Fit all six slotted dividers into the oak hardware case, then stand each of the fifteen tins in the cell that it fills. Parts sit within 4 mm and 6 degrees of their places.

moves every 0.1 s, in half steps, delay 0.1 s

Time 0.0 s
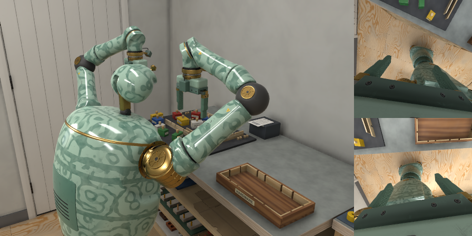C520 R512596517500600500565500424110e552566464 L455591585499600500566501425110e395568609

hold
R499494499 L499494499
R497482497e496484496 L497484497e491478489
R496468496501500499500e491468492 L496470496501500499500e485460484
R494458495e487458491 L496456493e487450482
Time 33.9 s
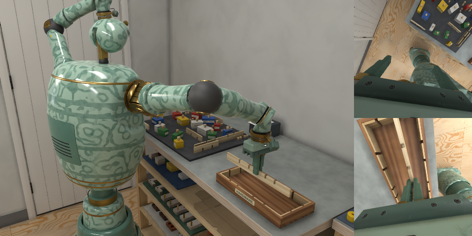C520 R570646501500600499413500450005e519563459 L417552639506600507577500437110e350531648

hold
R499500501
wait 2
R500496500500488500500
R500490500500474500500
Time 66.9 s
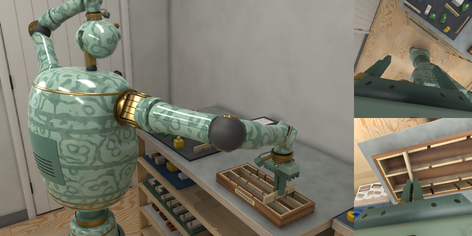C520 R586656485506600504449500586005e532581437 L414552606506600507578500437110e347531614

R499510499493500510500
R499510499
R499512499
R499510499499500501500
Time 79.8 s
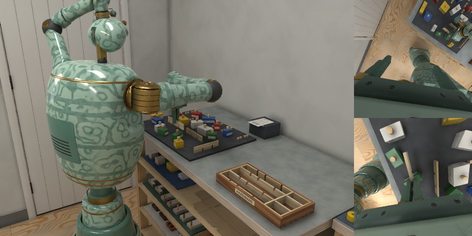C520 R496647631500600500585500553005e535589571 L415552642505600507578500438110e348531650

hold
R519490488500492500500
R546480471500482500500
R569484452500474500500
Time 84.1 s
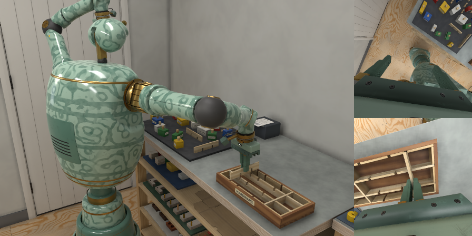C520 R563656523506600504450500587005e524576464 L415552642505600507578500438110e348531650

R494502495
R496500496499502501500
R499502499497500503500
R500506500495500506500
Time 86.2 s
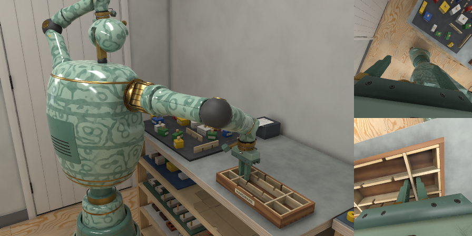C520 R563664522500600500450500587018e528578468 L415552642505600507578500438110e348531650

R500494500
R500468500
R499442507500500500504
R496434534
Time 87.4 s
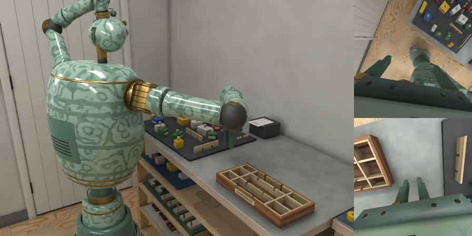C520 R551648569500600500447500585022e546590498 L415552642505600508578500438110e348531650

R435500609501496501500
R433502596
R438502581501498499500
R451506558
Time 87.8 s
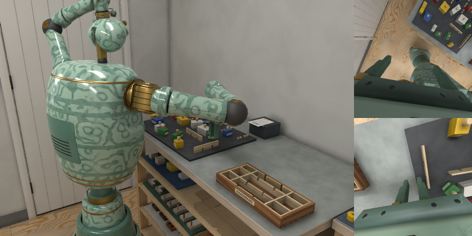C520 R535649592500600500445500584022e550595520 L415552642505600507578500438110e348531650

R466510537
R482508516501498501500
hold
hold
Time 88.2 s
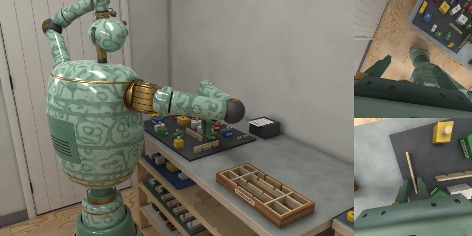C520 R532650595500600500445500583022e550596526 L415552642505600507578500438110e348531650

hold
hold
hold
R501512499501502499500
R503524497501504499500
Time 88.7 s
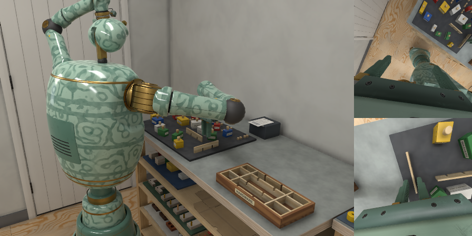C520 R532652595500600501445500584022e550597526 L415552642505600507578500438110e348531650

R501532496
R501534499
R500540500
R499544499
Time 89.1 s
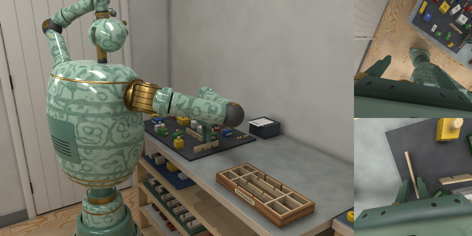C520 R533659595500600500446500584022e549601525 L415552642505600507578500438110e348531650

R499532499
R499514499
hold
hold
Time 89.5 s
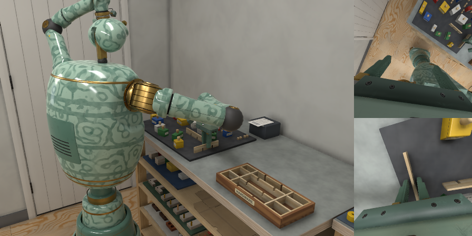C520 R533664595500600501446500584022e548603525 L415552642505600507578500438110e348531650

R500500500500500500478
hold
hold
hold
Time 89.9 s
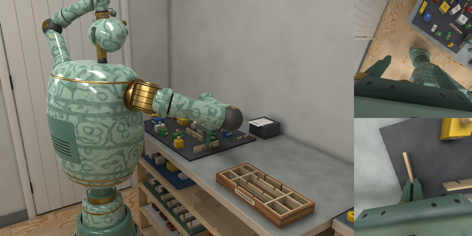C520 R533664595500600501446500584005e548603525 L415552642505600507578500438110e348531650

R500496500
R500486500
R499472499
R500448500
R500432500
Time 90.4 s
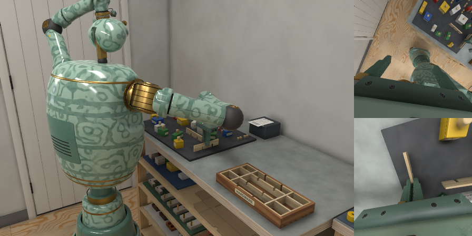C520 R533659595500600501446500584005e549600525 L415552642505600507578500438110e348531650

R500438500
R500454500
R500476500
R500492500
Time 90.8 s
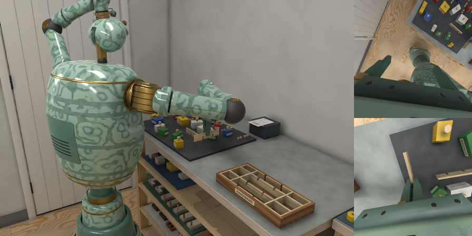C520 R533647595500600501446499584005e550595525 L415552642505600507578500438110e348531650

hold
hold
R516490482
R534482463
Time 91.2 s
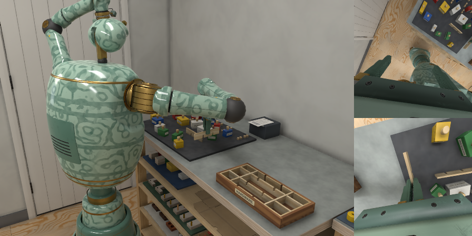C520 R534646594500600500446500584005e550594524 L415553642505600507578500438110e348531650

R553484440500502500500
R565492421
R570498407
R567500401
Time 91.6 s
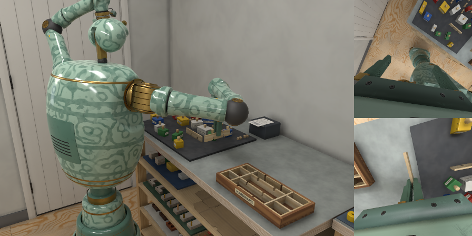C520 R549644575500600501447499585005e548591505 L415552642506600507578500438110e348531650

R561498399497502500500
R556498396
R550500391
R543500389
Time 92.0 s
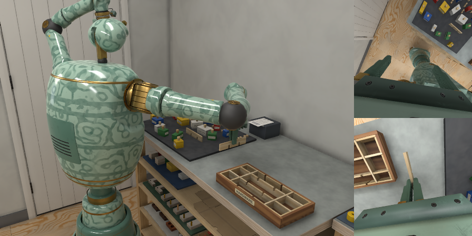C520 R560644555500600500447500585005e541586486 L415552642506600507578500438110e347531650

R538498385500502500500
R531498384
R523500385e442470433
R517504388
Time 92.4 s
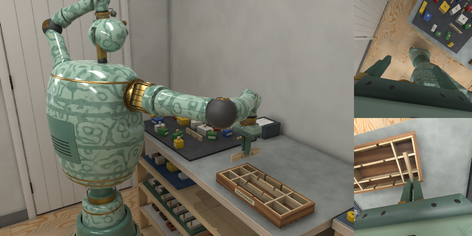C520 R567644530500600500448500585005e529578470 L415552642505600507578500438110e347531650

R512516399
R506528421497502500500
R501534457
R501534487
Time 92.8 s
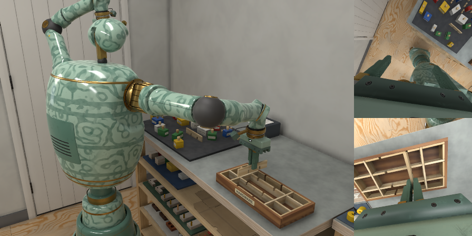C520 R569650513500600500449500586005e522575463 L415552642506600507578500438110e348531650

R499522499
hold
hold
hold
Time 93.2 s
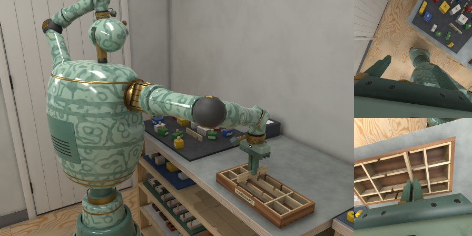C520 R569653513500600500449500586005e522575463 L415552642505600507578500438110e348531650

R501500501501500499500
R502504504504500493500
R500508506507502490500
R499508504505502491500
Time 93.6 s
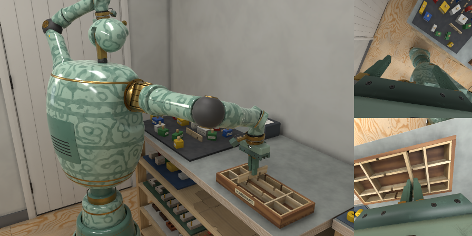C520 R569654514504600502449500586005e521575462 L415552642505600507578500438110e348531650

R499510501
R500510500
R499508499
R496504496
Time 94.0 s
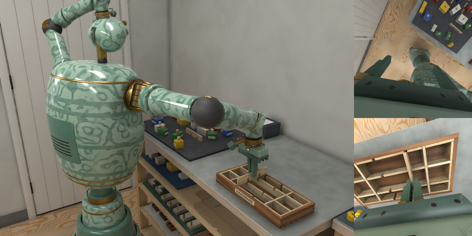C520 R569656514506600503450500586005e521575462 L415552642505600507578500438110e348531650

R493502496
R497502497499500501500
R500504500497500506500
R501508501495500509500
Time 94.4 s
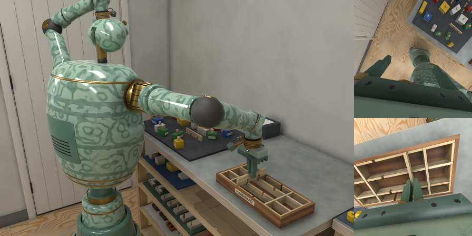C520 R568657513504600502450500586005e522575463 L415552642505600507578500438110e348531650

R501510501495500509500
R500510500
R500510500
R500510500
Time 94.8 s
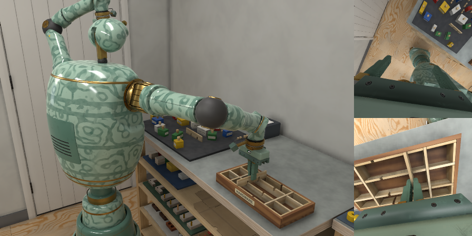C520 R569659513500600500450500586005e524576465 L415552642505600507578500438110e348531650

R500510500
R500510500
R499510499
R497510500
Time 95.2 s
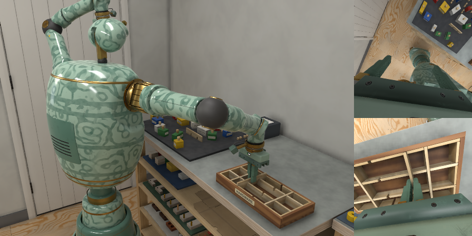C520 R569662513500600500450500586005e525577465 L415552642505600507578500438110e348531650

R500510500
R500508500
R500506500
R499502501500500500513
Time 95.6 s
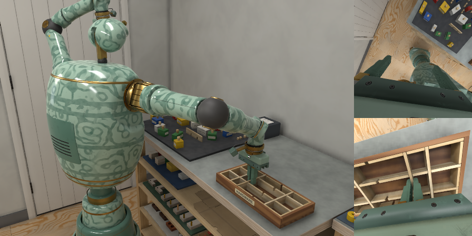C520 R569664513500600500450500587007e525577466 L415552642505600507578500438110e348531650

hold
R500500500
hold
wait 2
R500470500
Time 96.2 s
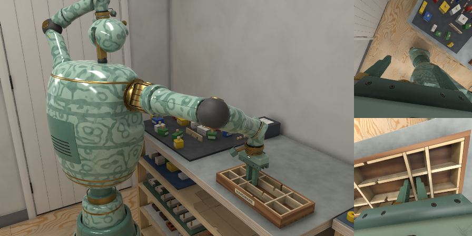C520 R569664514500600500450500586018e526577466 L415552642505600507578500438110e348531650

R500442506500502500504e484498485
R497430530500510500500e497500497
R498434561500520500500
R495460594500530500500
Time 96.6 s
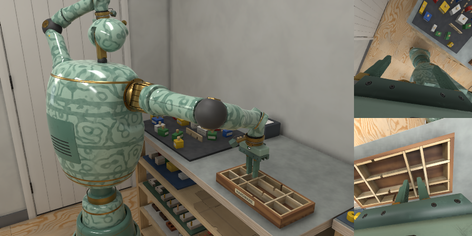C520 R568652518501600500454500589022e525577466 L414552642506600508578500438110e347531650

R490484616500540500500
R483498624501542501500
R479500625501542501500
R473500623500542500500
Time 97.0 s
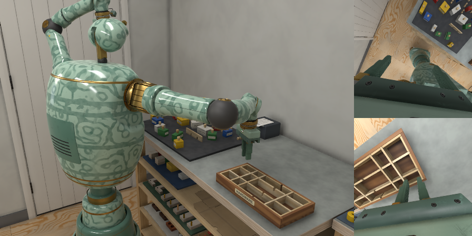C520 R566648543500600500482500598022e538584481 L415552642505600507578500438110e348531650

R469498621500542500500
R465498620501542499500
R459500618501542499500
R453500615501544499500e526516604
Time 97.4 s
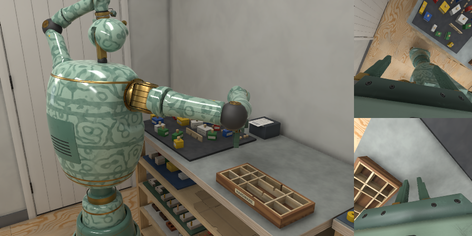C520 R558648573500600500518500598022e547591502 L415552642505600508578500438110e347531650

R449498614501544499500e519506605
R446498611501542499500
R442500610501542501500
R437498606503542500500
